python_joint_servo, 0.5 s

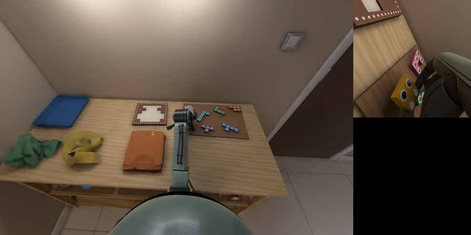R joints -2 19 99 -16 -75 -18, 707 -46 43, 9 -43 -90, 99 16 3, 27, tips 21 24 132, 22 88 131, 8 52 81, -13 49 72. Torso joints 587. Base. Camera 109 6 765, 66 5 -75, 8 -100 0
arm.servo_j([-0.031, 0.329, 1.725, -0.280, -1.311, -0.310])
arm.gripper.move(0.027)
arm.move_thumb(0.021, 0.024, 0.132)
arm.move_index(0.022, 0.088, 0.131)
arm.move_middle(0.008, 0.052, 0.081)
arm.move_ring(-0.013, 0.049, 0.072)
torso.move(0.587)
base.move(0.000, 0.000, 0.000)

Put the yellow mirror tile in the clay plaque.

arm.servo_j([0.005, 0.294, 1.736, 0.002, -1.008, -0.208])
arm.gripper.move(0.013)
arm.move_thumb(0.022, 0.034, 0.130)
arm.move_index(0.023, 0.079, 0.129)
arm.move_middle(0.008, 0.053, 0.076)
arm.move_ring(-0.013, 0.050, 0.069)
